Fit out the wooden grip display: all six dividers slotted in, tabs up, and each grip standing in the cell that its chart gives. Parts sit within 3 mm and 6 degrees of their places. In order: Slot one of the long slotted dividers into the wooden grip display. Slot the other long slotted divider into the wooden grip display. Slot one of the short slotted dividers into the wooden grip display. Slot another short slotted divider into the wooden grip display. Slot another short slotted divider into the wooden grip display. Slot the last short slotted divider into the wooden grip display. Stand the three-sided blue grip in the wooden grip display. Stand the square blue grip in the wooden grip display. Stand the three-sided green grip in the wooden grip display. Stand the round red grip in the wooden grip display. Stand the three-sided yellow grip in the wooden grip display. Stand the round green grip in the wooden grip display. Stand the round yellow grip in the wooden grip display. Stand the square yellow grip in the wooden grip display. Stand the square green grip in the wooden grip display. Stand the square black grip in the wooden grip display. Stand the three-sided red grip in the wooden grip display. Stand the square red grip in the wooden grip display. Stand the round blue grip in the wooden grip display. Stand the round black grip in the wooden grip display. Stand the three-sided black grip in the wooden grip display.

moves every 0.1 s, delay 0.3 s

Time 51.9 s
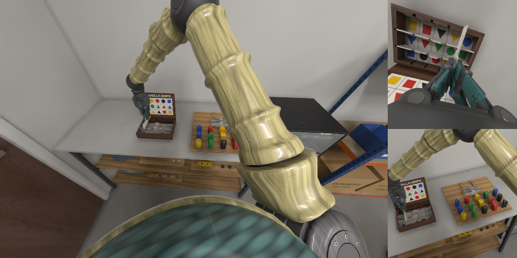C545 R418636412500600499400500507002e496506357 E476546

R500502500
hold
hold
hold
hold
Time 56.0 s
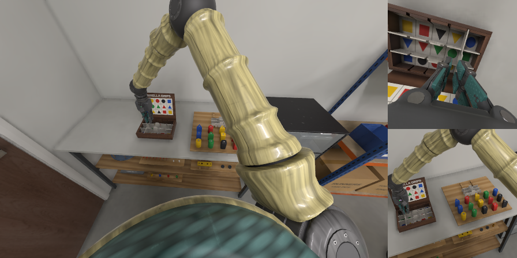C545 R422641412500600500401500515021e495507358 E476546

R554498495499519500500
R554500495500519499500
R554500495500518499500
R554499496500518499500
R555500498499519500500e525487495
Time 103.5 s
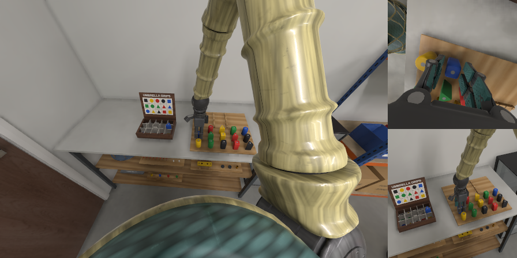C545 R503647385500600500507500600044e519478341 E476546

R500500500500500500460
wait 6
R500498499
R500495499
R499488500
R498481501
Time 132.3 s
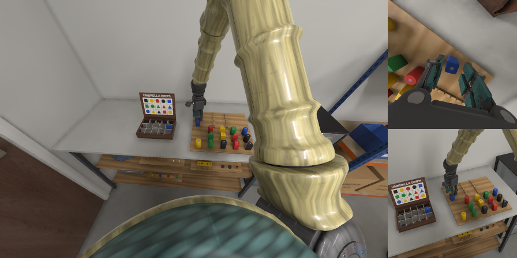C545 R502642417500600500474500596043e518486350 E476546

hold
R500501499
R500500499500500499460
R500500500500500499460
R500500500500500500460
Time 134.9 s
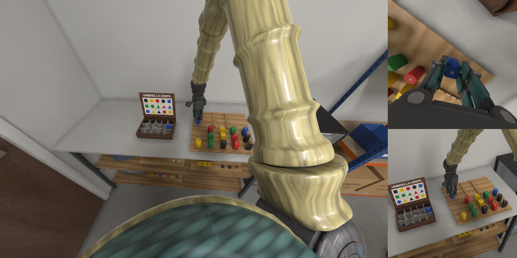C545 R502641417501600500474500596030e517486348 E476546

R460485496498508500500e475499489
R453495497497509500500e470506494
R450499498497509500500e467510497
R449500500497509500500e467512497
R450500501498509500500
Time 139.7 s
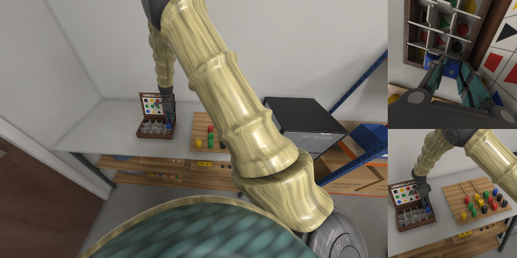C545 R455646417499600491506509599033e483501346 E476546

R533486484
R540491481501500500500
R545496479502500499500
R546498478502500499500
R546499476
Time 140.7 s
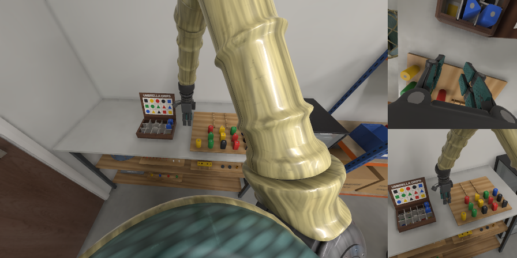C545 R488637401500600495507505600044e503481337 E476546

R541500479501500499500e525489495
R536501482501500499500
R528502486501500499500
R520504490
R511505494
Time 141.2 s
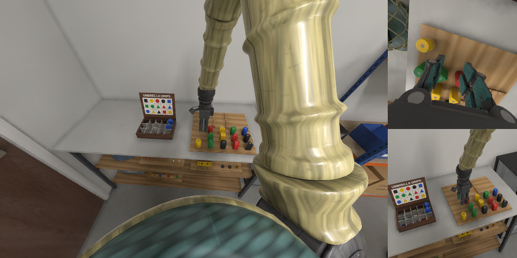C545 R512637389499600499507501600044e519473335 E476546

R505505497
R502504499
R500503500
hold
hold
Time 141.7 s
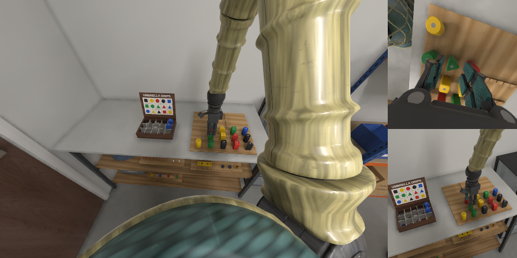C545 R522639384500600500507500600044e525472335 E476546

hold
R500503500500500500496
R500507500
R500510500
R500510500
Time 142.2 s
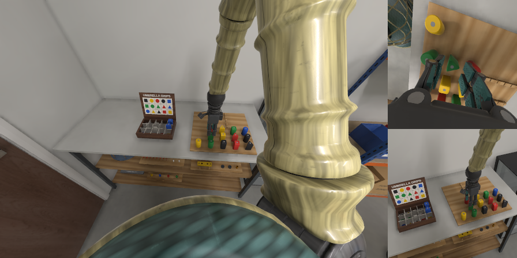C545 R522640385500600500507500600044e525473336 E476546

R500508499
R500506499
R500504500
hold
hold
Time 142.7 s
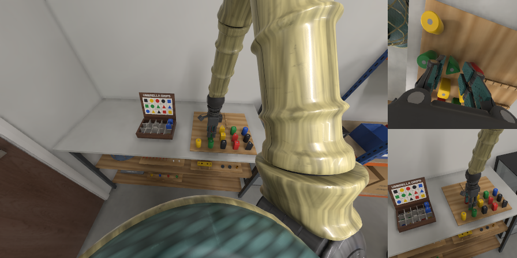C545 R522645385500600500507500600040e524476339 E476546

R500499499500501500477
hold
hold
R499500500
hold
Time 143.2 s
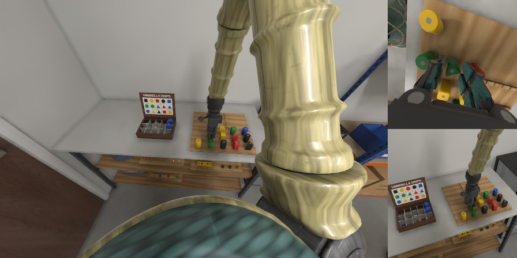C545 R522646385500600500508500600034e524476340 E476546

R500500500500500500493
hold
hold
R500500500501500500504
hold
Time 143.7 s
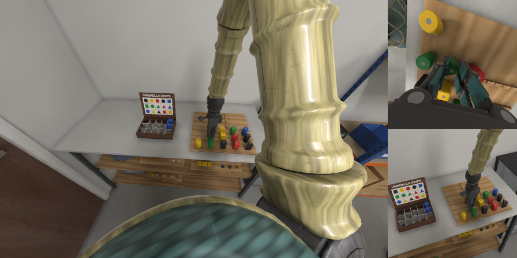C545 R522646385500600500508500600024e524476340 E476546

hold
R499497500
R499494500
R499487499
R498479499
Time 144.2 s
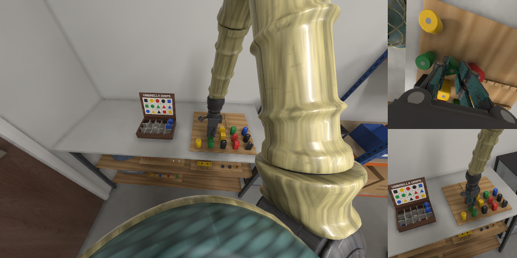C545 R522646385500600500508500600024e524476340 E476546

R490470502
R479466505
R465471508e480489478
R454479511
R448488513499499500500
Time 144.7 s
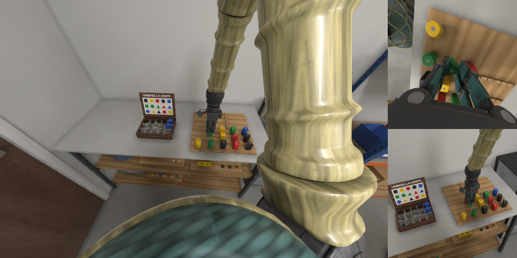C545 R519635385500600501508499600024e523471333 E476546

R445495513
R444498513
R445500513
R446500513
R445500513e472514501
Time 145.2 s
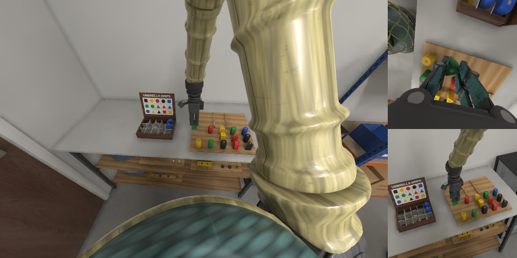C545 R494627391501600499507500600024e507470325 E476546

R445500513
R445500514
R446501513
R447501512e484516508
R451501512e491515511
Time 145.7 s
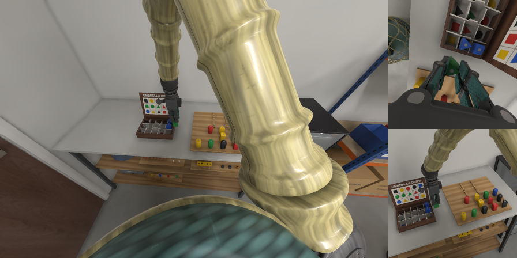C545 R464627398501600499507501600024e489478324 E476546

R457501512e496514514
R466502509e496512512
R475503506e494510507
R486504503
R493505501
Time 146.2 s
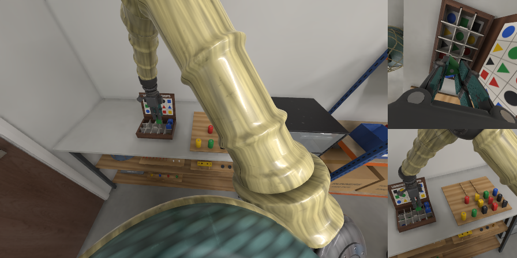C545 R438628405501600499507501600024e479487328 E476546

R498504501
R500503500
hold
hold
hold
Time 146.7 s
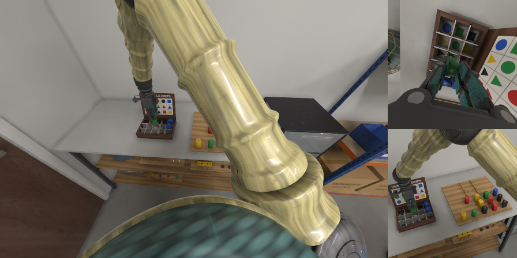C545 R432630406500600500507500600024e477491330 E476546

R500504500
R499508500
R499515500
R500521500501500500500
R500523500
R500521500
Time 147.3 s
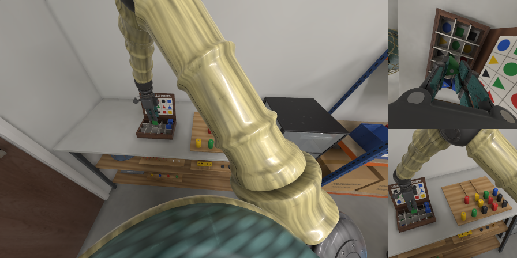C545 R432633406500600500507500600024e476492331 E476546

R500517499
R500513500
R501509500
R501507500
hold
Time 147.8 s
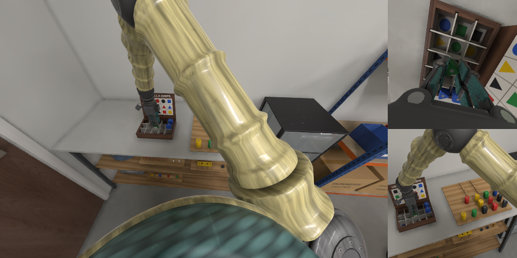C545 R432644406500600500507500600024e473498335 E476546

hold
R500502499500500500510
R500502499500500500506
hold
hold
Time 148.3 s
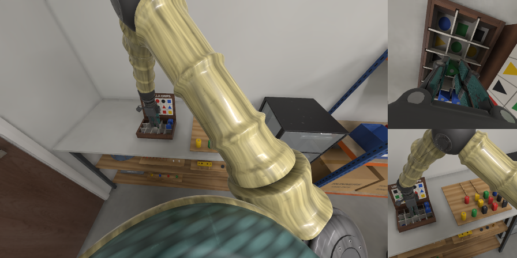C545 R432646406500600500507500600024e473500336 E476546

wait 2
R500500500
R500497500
R501490500
R504483500500500500514
R516482498
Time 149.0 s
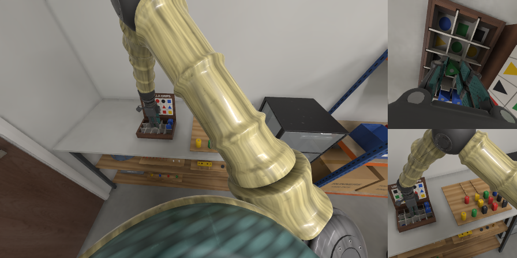C545 R432646406500600500507500600030e473499336 E476546

R529485497e522481499
R540489497
R548493497
R552497496
R552499496
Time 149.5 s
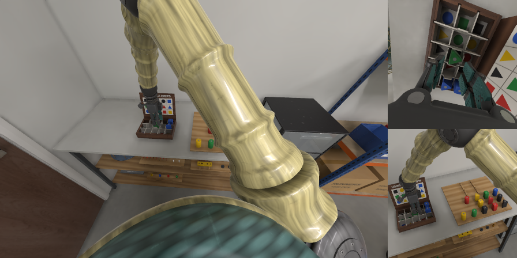C545 R439639406500600500507500600044e478493334 E476546

R553500496
R554500496e534487507
R554500495
R554500496
R554500496
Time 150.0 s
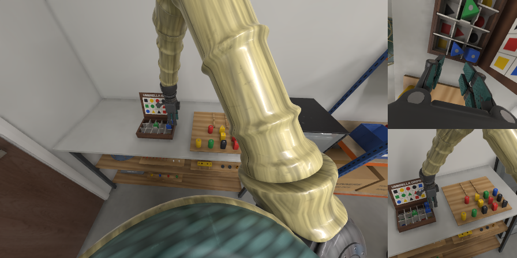C545 R466637404500600500507500600044e494484336 E476546

R553500495
R553500496e535493504
R552500496e535494504
R548501496e532495503
R542501496
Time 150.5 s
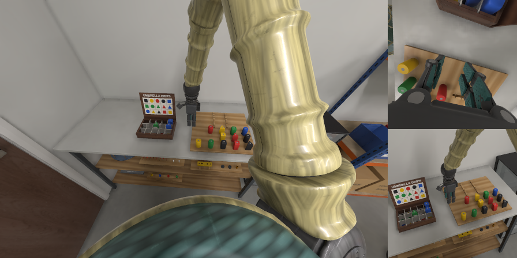C545 R495637401500600500507500600044e513478339 E476546

R533502497
R524503498
R514504499
R506505500
R501504500
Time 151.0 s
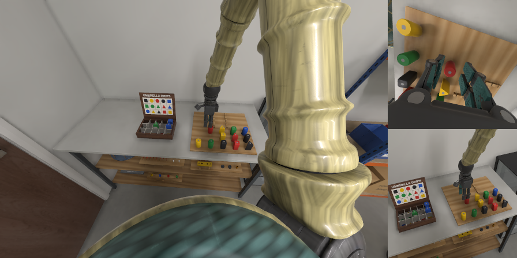C545 R519638400499600500507500600044e530476341 E476546

R500503500
hold
hold
hold
hold
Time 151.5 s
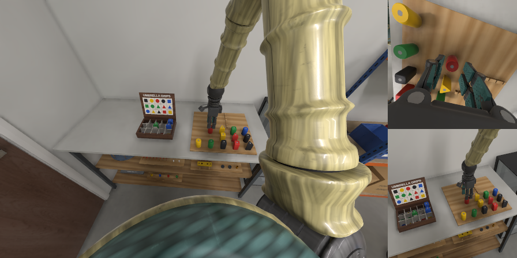C545 R523640400500600500507500600044e532477342 E476546

hold
R499500500
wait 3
R499503499
R499507499
R500510500
R500511501
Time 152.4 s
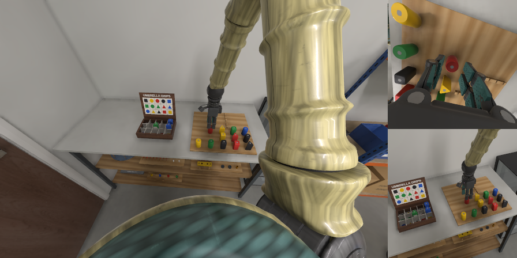C545 R523640400500600500507500600044e532477343 E476546

R500510500
R500507499
R500503499
hold
R499500500
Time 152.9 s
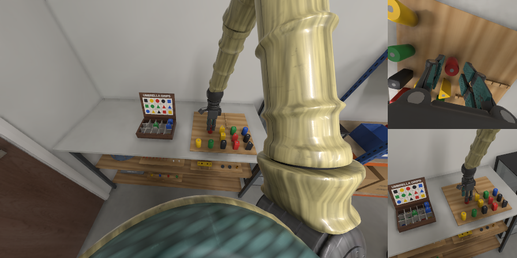C545 R523645400500600500507500600044e531480346 E476546

R499500500500500500460
R500500500500500500460
R500500500500500500460
R500500500500500500469
hold
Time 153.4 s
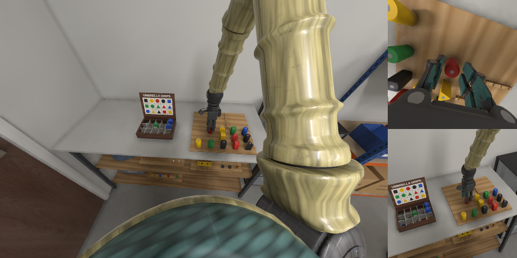C545 R523646399500600500507500600036e531481347 E476546

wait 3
R500497499
R500494499
R499486500
R497478500
R489470502499500500500e498484482
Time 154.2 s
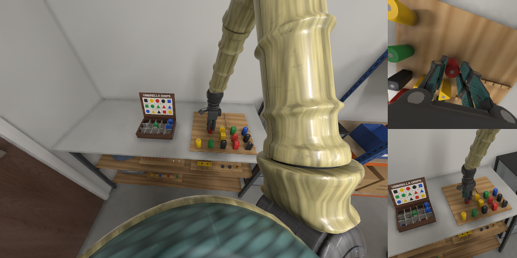C545 R523646399500600500507500600030e531481346 E476546

R479467504e493485480
R465471507499500500500e482490484
R454479509498500500500e474497490
R447487511e469504497
R445495512499500500500e469508501
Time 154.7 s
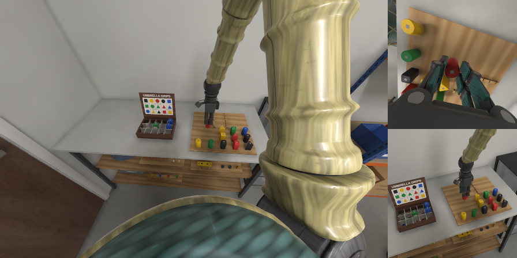C545 R516632401500600499507501600030e530474339 E476546

R445498512499500501500
R445499511499500501500
R444500511499500501500
R445500511499500500500
R445500511499500501500
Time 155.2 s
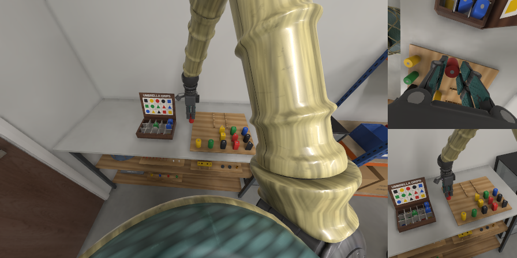C545 R488628407500600496507504600030e513476337 E476546

R445500511499500501500
R445499512499500501500e474519506
R447500512499500500500e476520506
R451500510499500501500e477520505
R456501509e478519504
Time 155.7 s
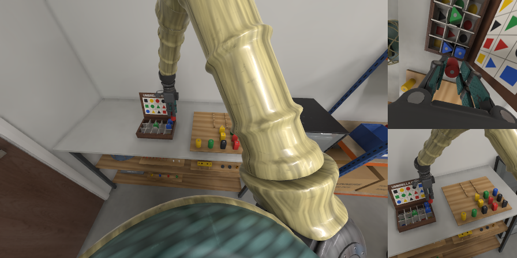C545 R458628413500600494507506600030e495485338 E476546

R465502507500500501500e483517504
R476505504
R487507503
R494507502
R498506500
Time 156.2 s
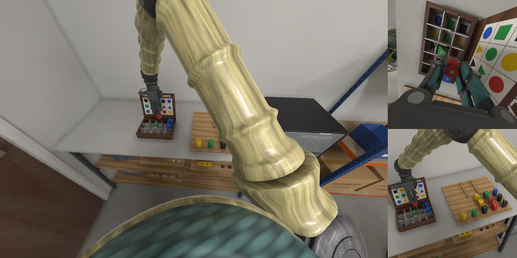C545 R435628418500600492507508599030e483495340 E476546

R500503499
hold
R500500500
hold
R500500500
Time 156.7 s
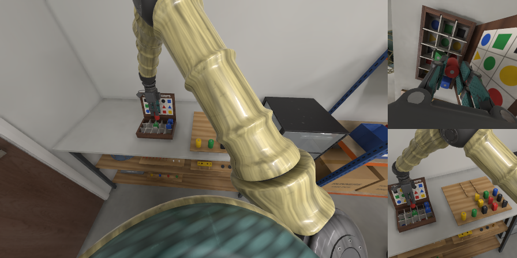C545 R433631418499600492507508599030e481499342 E476546

hold
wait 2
R500503500
R500507500
R500514500
R500520500
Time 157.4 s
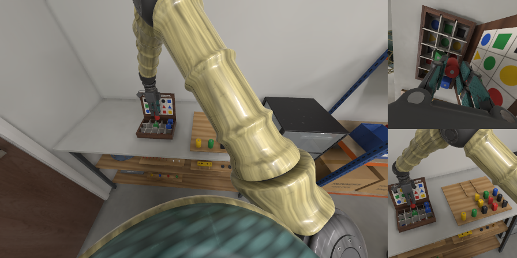C545 R433631418499600492507508599030e481499342 E476546

R500523500
R500521500
R500517499500500500500
R500512499
R500508500
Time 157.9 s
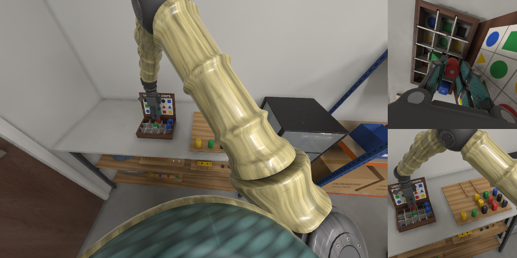C545 R433640418500600492507508599030e479503344 E476546

R500506500
R500504500
hold
hold
R500501500500500500510
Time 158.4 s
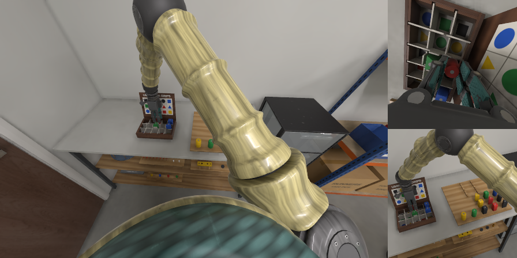C545 R433646418500600492507508599030e478507346 E476546

R500501500500500500503
hold
hold
hold
hold
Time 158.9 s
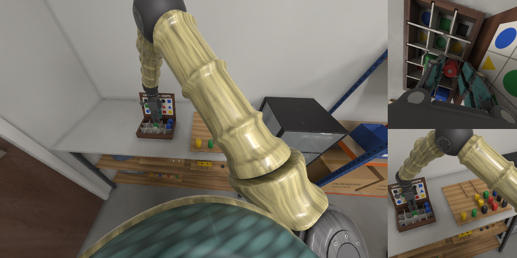C545 R433646418500600491507509599037e478507347 E476546

hold
R499498501
R500495501
R502488501
R506482500500500500510
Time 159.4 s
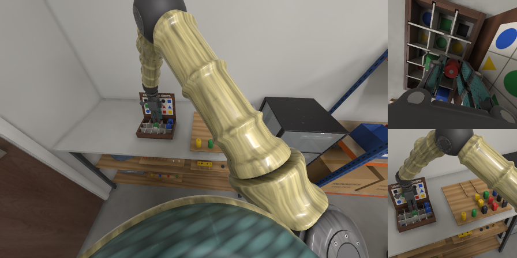C545 R433646418500600491507509599034e478507347 E476546

R518481497e515481496
R532484495501500500500e521476496
R545489493e525475496
R551493491501500500500e528476497
R554497490e530478498
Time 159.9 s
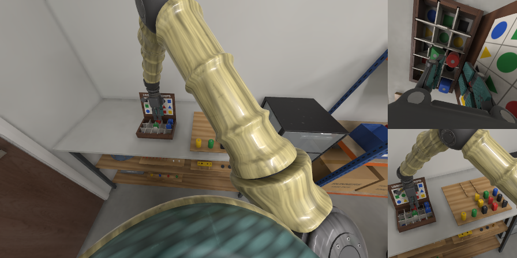C545 R438639418500600492507508599044e481502345 E476546

R556499489501500499500e530480499
R557500489
R556500489501500499500
R556500489
R556500489501500499500
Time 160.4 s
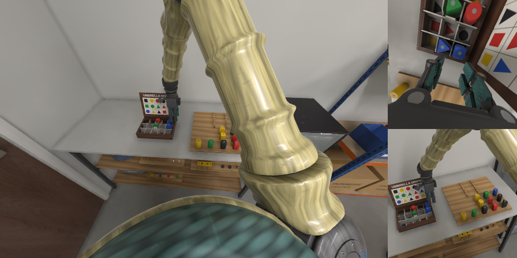C545 R466637413499600494507506600044e496490343 E476546

R556500489
R556500489501500500500e536488499
R556500489501500500500e538489499
R556500489501501499500e536490498
R556499489501500499500e534491497
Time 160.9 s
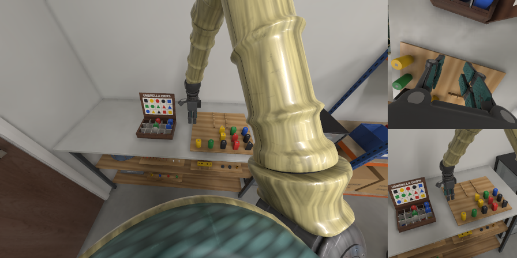C545 R496637407500600496507504600044e513482343 E476546

R555500489501500499500e533492497
R551500490501500499500e531494497
R545501491501500499500
R535502493
R525503495
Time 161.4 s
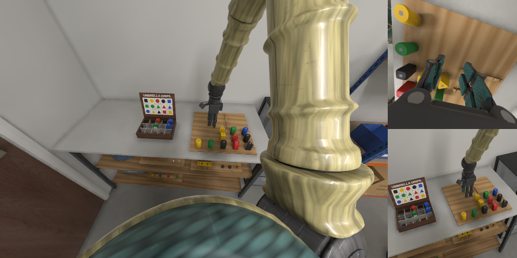C545 R526637401499600499507501600044e534476342 E476546

R515504497
R507505499
R503504500
R500503500
hold
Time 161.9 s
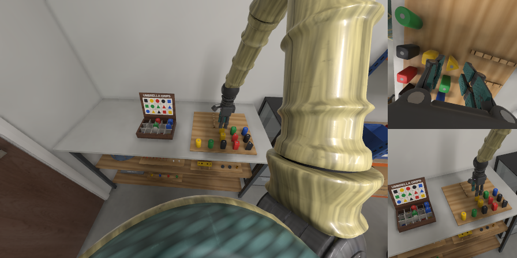C545 R541639398500600500507500600044e545475341 E476546

hold
R500500499
hold
hold
hold
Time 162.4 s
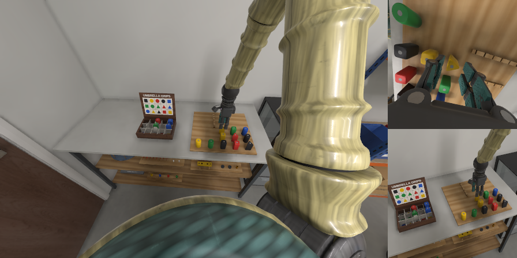C545 R541640398500600500507500600044e545476343 E476546

R500504500500500500496
R500508500
R500512500
R499513500
R499511499
R500508499
